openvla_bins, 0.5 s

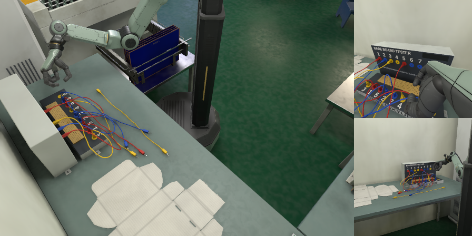R -548 -161 1211, 40 84 38, -71 54 -45, 13, tips 23 34 129, 24 79 130, 8 52 88, -13 48 79. Base. Camera 1761, 0 -63 -78

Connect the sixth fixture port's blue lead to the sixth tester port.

208 127 74 133 112 115 28 128 128 128 128 128 128 128 128 128 128 128 129 128 128 128
